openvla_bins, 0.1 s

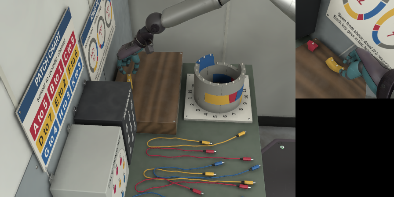R -74 -107 1489, 5 70 71, -100 5 2, 13, tips 16 27 124, 15 67 125, 7 43 74, -10 40 66, -21 39 60. Base. Camera 1064, -7 -70 -71

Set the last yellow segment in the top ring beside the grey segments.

128 128 128 128 128 128 34 128 128 128 128 128 128 128 128 128 128 128 128 128 128 128 128 128 128
